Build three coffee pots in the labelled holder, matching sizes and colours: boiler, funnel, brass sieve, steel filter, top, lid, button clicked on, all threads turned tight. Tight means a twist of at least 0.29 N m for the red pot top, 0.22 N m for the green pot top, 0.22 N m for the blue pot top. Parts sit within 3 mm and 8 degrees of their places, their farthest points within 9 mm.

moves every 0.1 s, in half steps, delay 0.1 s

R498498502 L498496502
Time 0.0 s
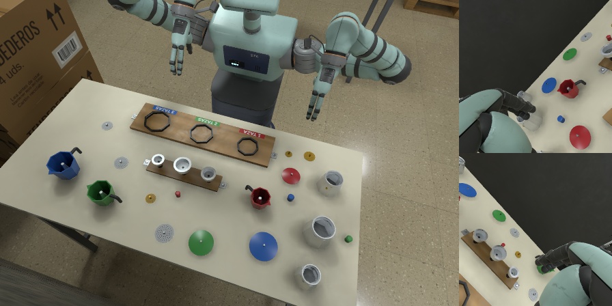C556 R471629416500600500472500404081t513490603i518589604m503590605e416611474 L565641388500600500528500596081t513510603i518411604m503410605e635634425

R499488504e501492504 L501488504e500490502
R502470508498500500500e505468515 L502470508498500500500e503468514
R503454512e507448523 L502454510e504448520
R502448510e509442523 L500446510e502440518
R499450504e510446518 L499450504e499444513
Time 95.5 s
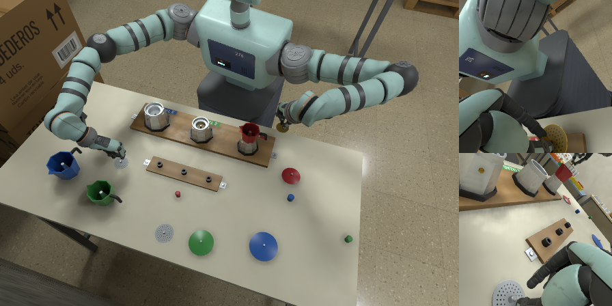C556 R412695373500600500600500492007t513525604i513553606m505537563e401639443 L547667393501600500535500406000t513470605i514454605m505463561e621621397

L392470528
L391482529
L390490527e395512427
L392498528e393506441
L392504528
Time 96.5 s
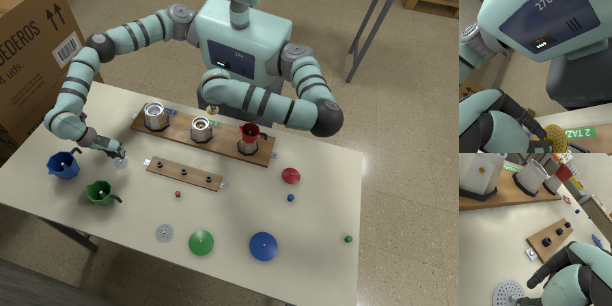C556 R412695373500600500600500492007t513525604i513553606m505537563e400639443 L488665406501600501535500406000t513470605i514454605m505463561e566627364

L394520527
L394520527
L394520527
L394520527
L398518526
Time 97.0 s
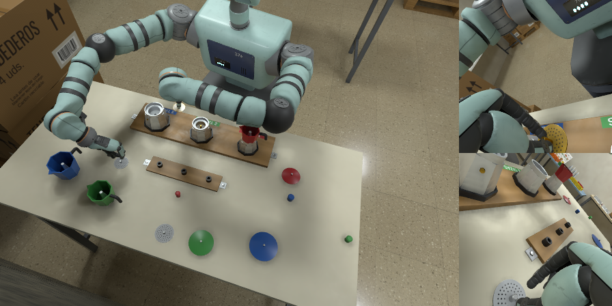C556 R412695373500600500600500492007t513525604i513553606m505537563e400639443 L459671413501600501535501406000t513470605i514454605m505463561e536630369

L410516523497498503500
L425514518
L452512514
L473508509
L489504505
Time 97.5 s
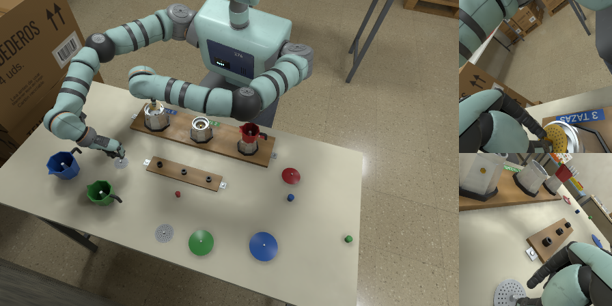C556 R412695374500600500600500492007t513525604i513553606m505537563e400639443 L439675418501600500535500406000t513470605i514454605m505463561e516632379

L498500501
hold
hold
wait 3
R502496506 L505496502
hold
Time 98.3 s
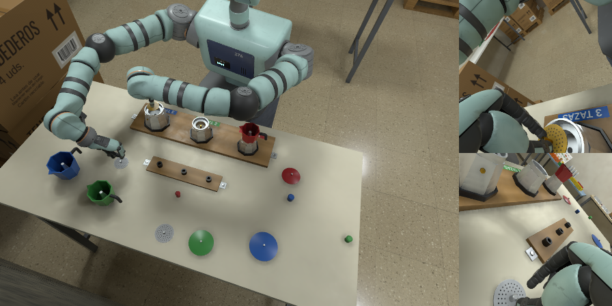C556 R412695373500600500600500492007t513525604i513553606m505537563e400639443 L437676418500600500535500406000t513470605i514454605m505463561e514633380

hold
R505498502
hold
R504502500 L503500501
R506510500 L503502501
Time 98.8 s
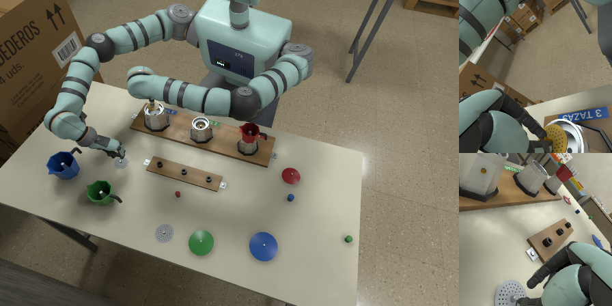C556 R412696374500600500600500492007t513525604i513553606m505537563e400639444 L438675418500600500535500406000t513470605i514454605m505463561e514633380

R506520500 L503508501
R506524500 L503512501
R504522500 L503520501
R505514502 L503532501
R503504503t500505500i500494500 L503534501t500499500i500501500
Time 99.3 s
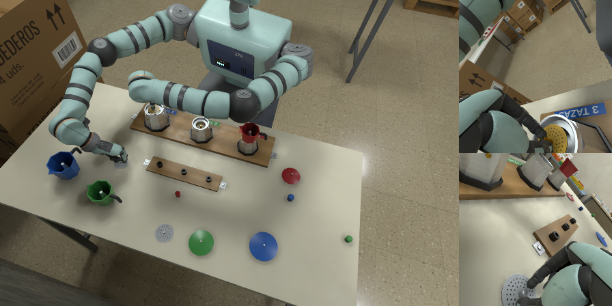C556 R412702373500600500600500492007t513525604i513553606m505537563e401643442 L437680418500600500535500406000t513470605i514454605m505463561e514635380

R503500503 L504526500t501500500i500501500
Rt500505500i501494500 L504514500t500501500i500499500
Rt501500500i501493500 Lt500502500i500498500
Rt500501500 L503484501t500503500i500497500
Rt500502499i500498499m500500499 L502460499t500503500i500496500
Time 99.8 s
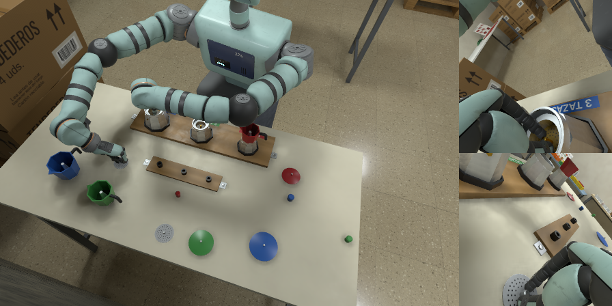C556 R413702373500600500600500492002t513528605i514547606m505537563e401643442 L438685418500600500535500406001t513471605i514452606m505463561e514639380

L504444490500496500500i499495500m500500501
R502496504m500500498 L507440475500488500500
R503486503 L513450453500476500500t500502500i499497500
R508470503500498500500 L517466428500466500500m500500501
R519458509500492500500 L523484406501456502500t500501500
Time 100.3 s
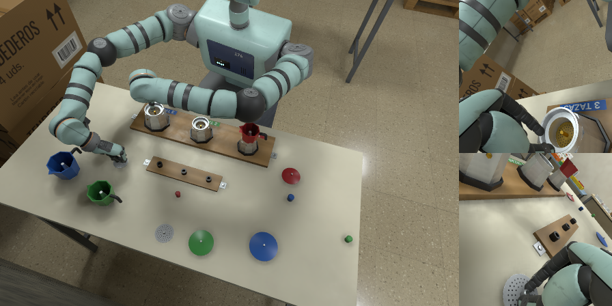C556 R412701373500600500600500492001t513529604i513547605m505537561e401643442 L439672410500600500547500412007t513474605i513447606m505463562e518631378

R535452516501484502500 L526496391500448500500
R554450525501474502500 L527506384500444500500
R574452536500464500500 L527516383500444500500
R590454543499456498500 L525524383500444500500
R597456546502452499500 L525528383498442501500
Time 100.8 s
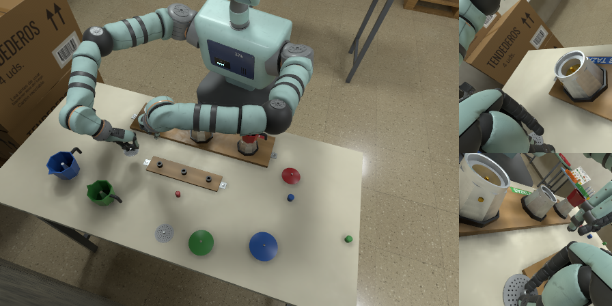C556 R426689379499600499599501515001t513529604i513547605m505537561e400634445 L445674379500600501584501446007t513475605i513447606m505463562e535631369

R601460549502450499500 L525530383498442501500
R603462548502448499500 L527532383500444500500
R603466548502448499500 L525534383498444501500
R603472548501448497500e540476466 L525536383497442499500
R601478549501448497500 L523534384497444499500
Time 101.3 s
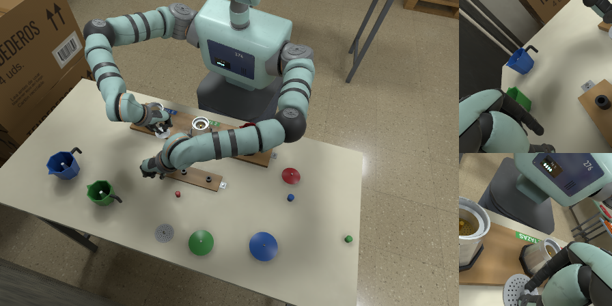C556 R453679392499600500580501559001t513529604i513547605m505537561e404626441 L452684346500600501600500498007t513475605i513447606m505463562e544635365

R601486549502448499500 L523534384497444499500
R592496544502454499500 L520532394498448501500
R578502537500460500500 L518528410498456501500
R558504530499470498500 L513522434497466499500
R537506521501482497500 L507516460497478499500
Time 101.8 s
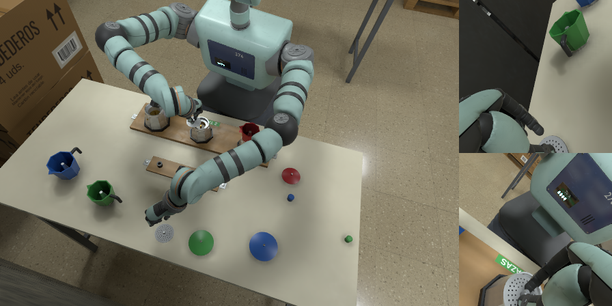C556 R477678403499600500548501588001t513529604i513547605m505537561e417622432 L457693316500600501590500543007t513475605i513447606m505463562e540641366

R519504514502490499500 L503510481497488499500
R508500508500496500500
hold
R501498502 L500496504498500501500
L500496504
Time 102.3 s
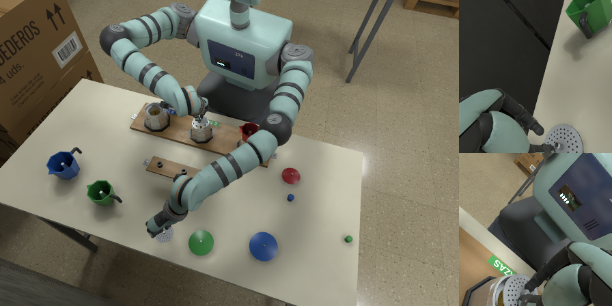C556 R481679405500600500542500591001t513529604i513547605m505537561e421623429 L458696312500600500586500551007t513475605i513447606m505463562e537643367

hold
hold
R499498503
R497498503 L499494509
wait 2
R501498502
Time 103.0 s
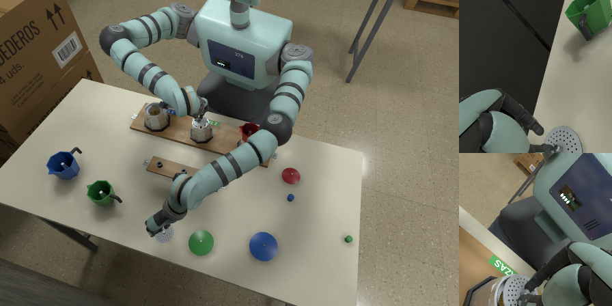C556 R481679405500600500542500591001t513529604i513547605m505537561e421623429 L458695312500600500586500551007t513475605i513447606m505463562e537642367

hold
L502498504
R501500502 L503506503
R503504503 L506514504
R503508503 L504522505
R502510504 L503528503
R501514502 L503520503
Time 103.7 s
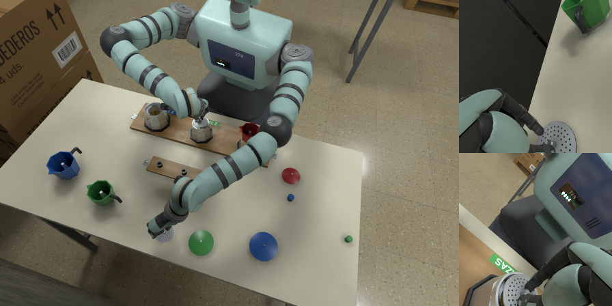C556 R481681405500600500542500591001t513529604i513547605m505537561e421624429 L458700312500600500586500551007t513475605i513447606m505463562e537645367

R501516502 L502508506500500500500t500497500i500503500
R501510502t500501500i500499500 L502502506t500494500i501506500
R500506504t500499500i500501500 L502500506
Lt500495500i501507500
R501496502t500498500i500502500 Lt500500499i501507500
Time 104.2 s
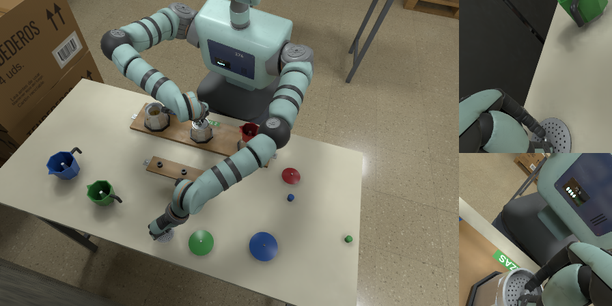C556 R481684405500600500542500591002t512528604i513547606m505537561e421626428 L458702312500600500586500551001t513471605i513451606m505463562e537647367

R497474499500502500500t500497500i499503500 Lt500498499
R494450496500506500500t500498500 Lt500497499i500503498m500500499
R481444486500520500500t500493500i499509500m500500501 L502496504i500501499
R466452471500536500500t500488500i499513500 L502494506i500500499
R446466453500556500500t501484500i500517500 Li500500499m500500499
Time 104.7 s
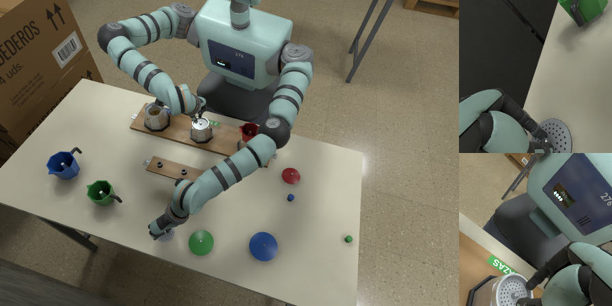C556 R477674401500600500555500583012t512521604i513555606m505537562e417621432 L458702312500600500586500551000t512472605i514455606m505463562e537647367

R429480439500574500500t500482500i500519500 L502494504
R416492429498586501500t500481500i500519500 L500480506
R409498423498592501500t500481499i500519499 L498464512500504500500
R408506421498596501500i500513499m500500501 L497456529500512500500
R409512423498596501500 L495454550500520500500
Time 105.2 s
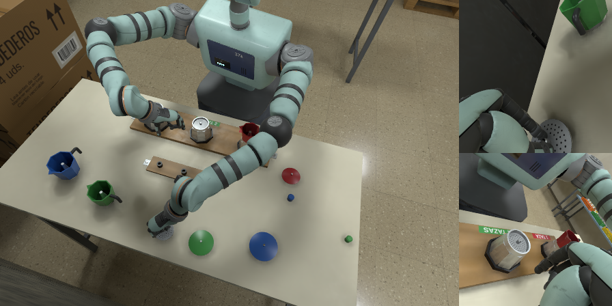C556 R454673381500600501599500517053t513495604i513583605m505537562e405625441 L457696315500600500588500547000t512472605i514455606m505463561e539643366

R410514421498596501500t500498500 L492456573500532500500
R409518419498596501500 L486458595500544500500
R408522421498596501500 L481462610500552500500
R408522421496596502500 L478462618503556501500
R410522421497596503500e514502481 L479464620502556499500
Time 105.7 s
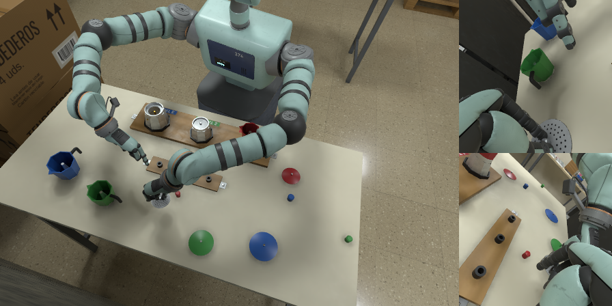C556 R428678358501600501573500432056t513493604i513586605m505537563e401629445 L453686340500600499600500508000t512472605i514455606m505463561e545636365

R413520422499594503500 L479466621502556499500
R423516430497584503500 L479468621502556499500
R438516441497568503500 L479470620503556501500
R457512460497548503500 L479472620503556501500
R477508475497530503500 L479476620502558499500
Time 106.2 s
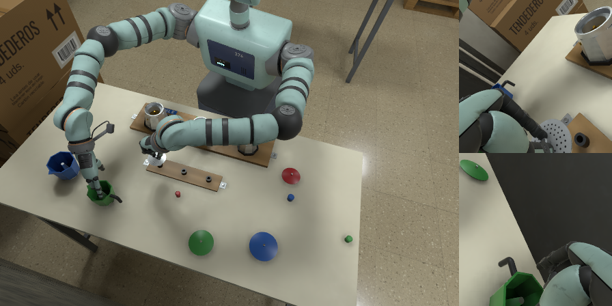C556 R410683342501600501515501401056t513493604i513586605m505537563e407629438 L447679369500600500592500462000t512472605i514455606m505463561e542634366

R491502489499516503500 L478478622500558500500
L478482622500556500500
R503498503498500501500 L479486620502554499500
L479492615502554499500
L482500601501548502500
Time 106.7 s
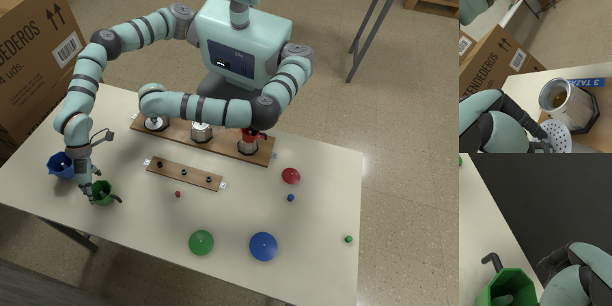C556 R407684339500600500505500400056t513493604i513586605m505537563e410630435 L441675401500600500560500420000t512472605i514455606m505463561e527632372

L488504585501540502500
L492506560500528500500
L496504536500516500500
L501502517503508501500
R503496503
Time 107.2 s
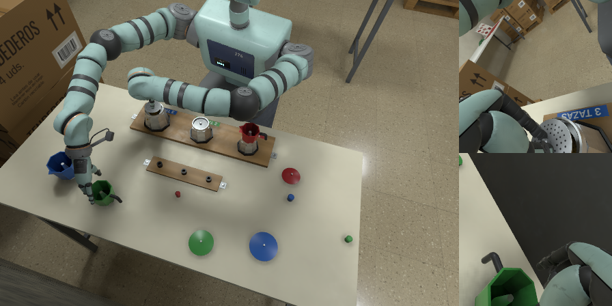C556 R407685339500600500505500400056t513493604i513586605m505537563e410630435 L437677418500600500535500406000t512472605i514455606m505463561e514633380

L503498501500500500500
L503496501
hold
hold
R506496504 L504498500
L506498498
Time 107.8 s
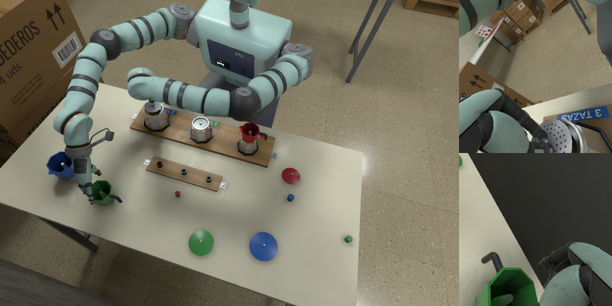C556 R407684339500600500505500400056t513493604i513586605m505537563e409630435 L437677419500600500535500406000t512472605i514455606m505463561e514633381

hold
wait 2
R505498502
R505502502
hold
hold
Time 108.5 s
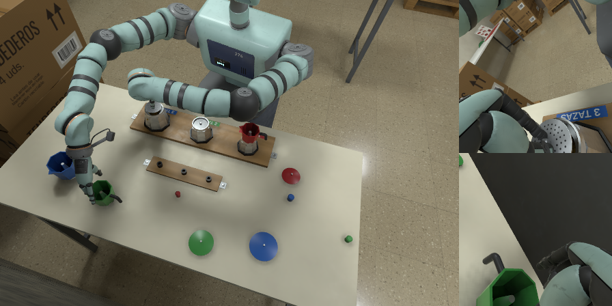C556 R407685339500600500505500400056t513493604i513586605m505537563e409630435 L438677418500600500535500406000t512472605i514455606m505463561e514633380

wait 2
Rt500499500i502501500m500500510
Rt500498500i503502500m499511529
Rt500497499i505503499m498537540
Rm499549532
Rm500541515
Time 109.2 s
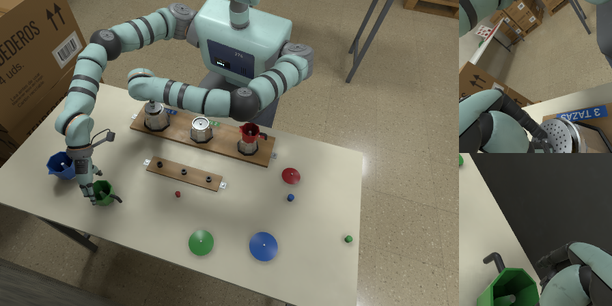C556 R407685339500600500505500400068t512491604i516587605m504555598e409630435 L438677418500600500535500406000t512472605i514455606m505463561e514633380

Rm500524502
hold
Rm500505500
Rm500502500
hold
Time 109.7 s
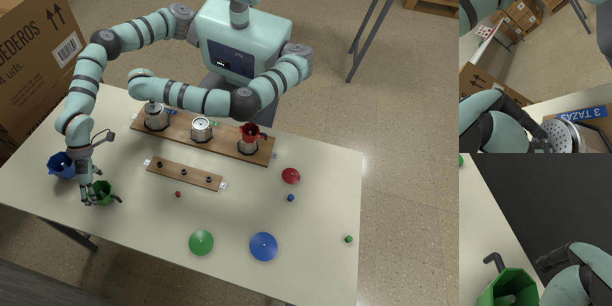C556 R407685339500600500505500400081t512490603i518586605m504590605e409630435 L438677418500600500535500406000t512472605i514455606m505463561e514633380

hold
R505504502t500503501i500501500m500496500 L503500503
R507512501 L504504505
R506520500 L502508504
R504524500t500506501i500499500m500498500 L502512504
R505520502500502500500t500510500i500493500m500493500 L503514503
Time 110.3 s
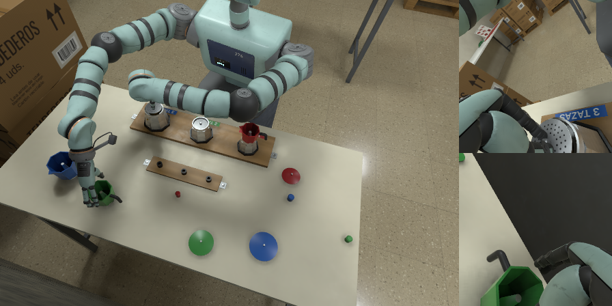C556 R408689339500600500505500400081t512493604i518586605m504586605e410632435 L438679419500600500535500406000t512472605i514455606m505463561e514634380

R503510503t500513500i500489500m500488500 L503516503t501497500
R503502503t500501500i500489500m500488500 L504512500t500499500
Rt500495500i500497500m500488500 L504506500t500501500i500499500
Rt501517500i500493501m500497500 Li500498501
R504494505t502538496i500486500m500496499 L503494501t500502500i499497501
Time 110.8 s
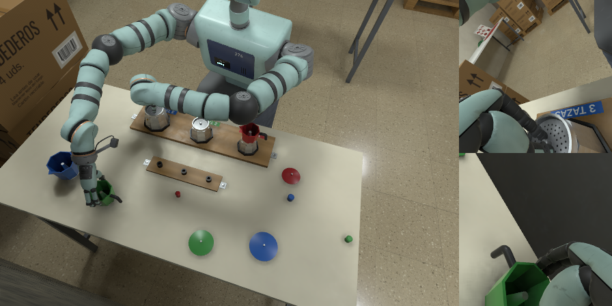C556 R408692339500600500504500400067t513496604i517576606m504574606e410634434 L438682419500600500535500406002t512474605i514456606m505463561e514636380

R507480506501498502500t503550490i499476498m500493499 L504470500t500502500i499496501
R509462507499492503500t503543490i499473497m500487498 L510446498t500505500i499493500
R521452519498478501500t503541490i499470496m500484498 L524438494500504500500t501502499i499493499m500500501
R536452535500462500500 L539440486500508500500t501499499
R553454549502440499500 L560450477500510500500i500497498
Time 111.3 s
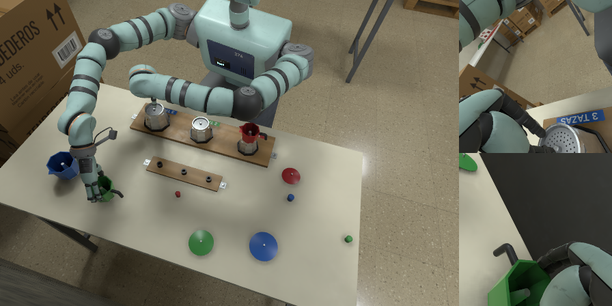C556 R411685341499600500516500401061t513504605i517577605m503578605e408630436 L441672417500600500533500406008t512477605i513449607m505463561e516631379

R569458560502422499500 L576458468500512500500m500500501
R578462567500410500500 L589464463500516500500t500498500
R582462572502404499500 L594470460499518498500t500499500
R582464576502402499500 L594476460501518497500
R585468577501402497500 L595480462501518497500
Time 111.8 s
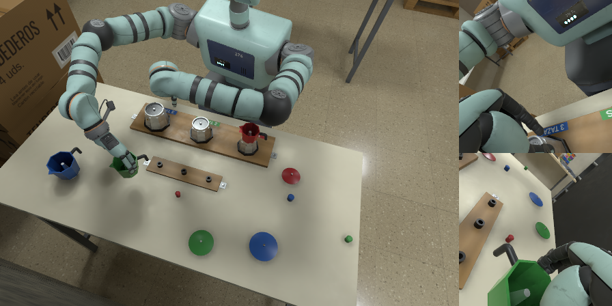C556 R430674358499600500581501442061t513504605i517577605m503578605e403627443 L462662408499600500520500402006t513474604i513447605m505463562e533625371

R585470577504402498500 L595484462499516498500
R584472575502402499500 L594486460499516498500
R584476575502402499500 L596490460501518497500
R584478575504400498500 L595494462501518497500
R584482575504400500500 L595496462499518498500
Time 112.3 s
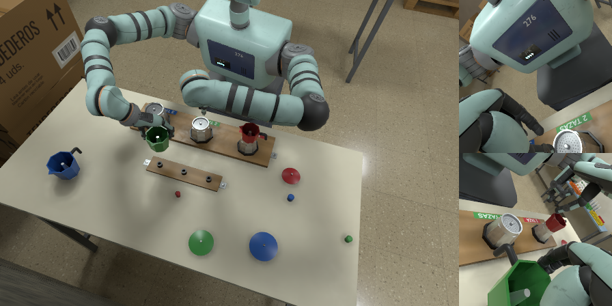C556 R452668379499600499595501530061t513504605i517577605m503578605e407623439 L488659397499600500504500400006t513474604i513447605m505463562e555623366

R584488575503402501500 L594498460499518498500
R584494575502404499500 L592502461499516498500
R579498575502406499500 L590506462501516497500
R569504566502416499500 L592512461501518497500
R556510555503430501500 L593516463499518498500
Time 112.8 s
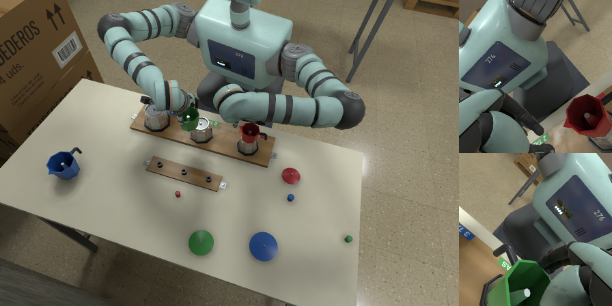C556 R474666398500600499535501594061t513504605i517577605m503578605e421616432 L513660385499600501489500401006t513474604i513447605m505463562e577622367

R538512538503452501500 L591524464499518498500
R523510525502472499500 L590532462499518498500
R510504513499488498500 L590544460499516498500
L588556463499518498500
R498498505500500500500 L591566464498518496500
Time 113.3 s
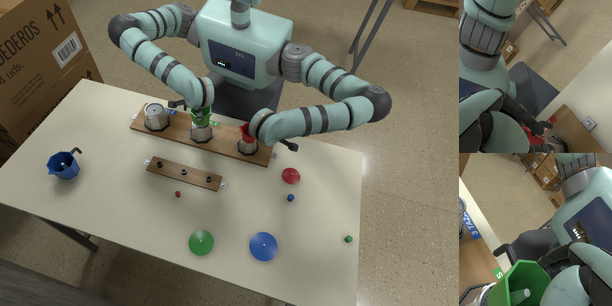C556 R481669405500600500504500600061t513504605i517577605m503578605e430614428 L538670374499600501473500404006t513474604i513447605m505463562e596622374

Rt502541490 L589572465498516496500
L577572467497514499500
L565568473497512499500
R499496503 L545556483499510498500
L527542491499506498500
